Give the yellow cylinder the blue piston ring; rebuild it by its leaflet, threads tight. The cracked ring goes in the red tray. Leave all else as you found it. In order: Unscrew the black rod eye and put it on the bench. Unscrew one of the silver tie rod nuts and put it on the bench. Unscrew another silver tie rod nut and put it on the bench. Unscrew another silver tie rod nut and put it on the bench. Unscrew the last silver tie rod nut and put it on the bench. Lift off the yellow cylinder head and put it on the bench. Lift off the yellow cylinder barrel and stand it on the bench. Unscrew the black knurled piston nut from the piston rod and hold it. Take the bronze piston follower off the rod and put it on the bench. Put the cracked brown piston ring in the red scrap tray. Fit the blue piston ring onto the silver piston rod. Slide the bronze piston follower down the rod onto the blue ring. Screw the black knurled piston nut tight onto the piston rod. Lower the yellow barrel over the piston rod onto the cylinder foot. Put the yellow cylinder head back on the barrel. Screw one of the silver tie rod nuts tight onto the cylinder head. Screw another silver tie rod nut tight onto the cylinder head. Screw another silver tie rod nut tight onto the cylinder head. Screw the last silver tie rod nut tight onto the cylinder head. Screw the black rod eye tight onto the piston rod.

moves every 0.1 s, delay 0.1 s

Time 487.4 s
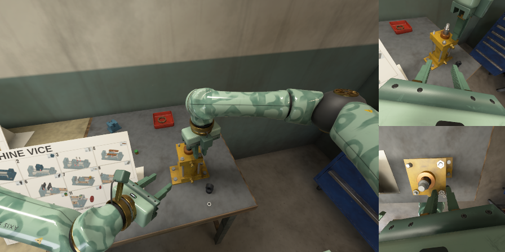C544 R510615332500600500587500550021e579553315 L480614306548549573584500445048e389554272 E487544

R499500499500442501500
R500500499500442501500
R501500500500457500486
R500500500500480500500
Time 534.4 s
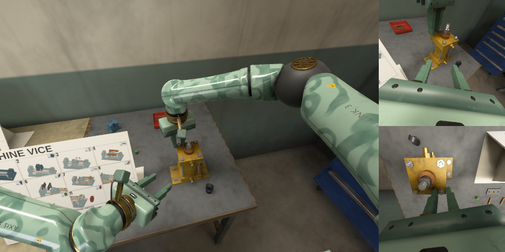C544 R492615344500600500421500439021e555540318 L480614306548549573584500445048e389554272 E487544

R500500499499444500500e501510500
R500500499499444500500
R500500499500444500500
R500499500500443500500
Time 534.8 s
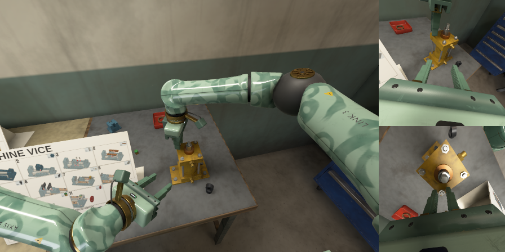C544 R492615344501600499485499401021e556544318 L480614306548549573584500445048e390554272 E487544

R501500500500444500500
R501500499500444501500
R500500499500444501500
R500500499500443500500
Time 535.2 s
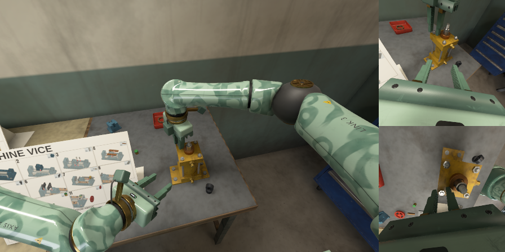C544 R492615344500600500566500425021e557549318 L480614306548549573584500445048e390554272 E487544

R500500499500444500500
R500500500500444500500e500507498
R500500500500444500500
R500499499500444500500
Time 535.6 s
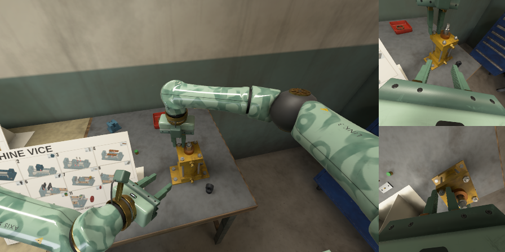C544 R492615344501600500600499501021e557554317 L480614306548549573584500445048e390554272 E487544

R500500499499443500500
R500500499499443501500
R500500499500444501500
R501500500500448501486
